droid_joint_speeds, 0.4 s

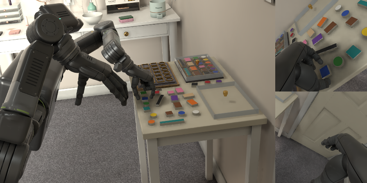R joints 164 76 -78 119 -72 112 -133, 368 -329 263, 0 0 -100, 100 0 0, 96, tips 15 -12 123, 21 106 124, 4 106 125, -13 107 122, -28 104 102. L joints 123 51 -90 136 64 -87 85, 485 147 21, 2 0 -100, -100 2 -2, 23, tips 15 -20 125, 15 -72 125, 6 -44 75, -10 -40 66, -21 -39 59. Torso joints 73. Base. Camera 478 -1168 684, -1 90 -44, 100 -2 -8

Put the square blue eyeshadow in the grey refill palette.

[0.00, 0.00, 0.00, 0.00, 0.00, 0.00, 0.00, 0.00, 0.000, 0.000, 0.000, 0.000, 0.000, 0.000, 0.000, 0.000, 0.000, 0.000, 0.000, 0.000, 0.000, 0.000, 0.000, -0.05, 0.01, -0.03, 0.02, -0.07, 0.02, 0.02, 0.76, 0.000, 0.000, 0.000, 0.000, 0.000, 0.000, 0.000, 0.000, 0.000, 0.000, 0.000, 0.000, 0.000, 0.000, 0.000, 0.000, 0.000, 0.000, 0.000]
